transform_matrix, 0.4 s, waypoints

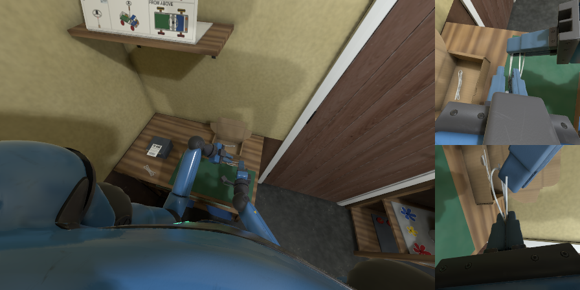R 471 -20 124, 95 10 -31, 31 3 95, 5. L 470 45 148, 23 -66 -72, -97 -5 -25, 13. Base. Head 14 56. Camera 99 18 825, 54 13 -83, 24 -97 0
right matrix: -0.108 0.306 0.946 0.471 0.994 0.034 0.102 -0.020 -0.001 0.951 -0.308 0.124; gripper: 0.005
left matrix: -0.130 -0.966 0.225 0.470 -0.752 -0.052 -0.657 0.045 0.646 -0.255 -0.720 0.148; gripper: 0.013
base: 0.000 0.000 0.000
head: 0.243 0.976

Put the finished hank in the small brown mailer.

right matrix: -0.040 0.607 0.794 0.547 0.999 0.011 0.042 -0.008 0.017 0.795 -0.606 0.119; gripper: 0.000
left matrix: 0.200 -0.888 0.414 0.442 -0.543 -0.452 -0.707 0.171 0.815 -0.083 -0.573 0.150
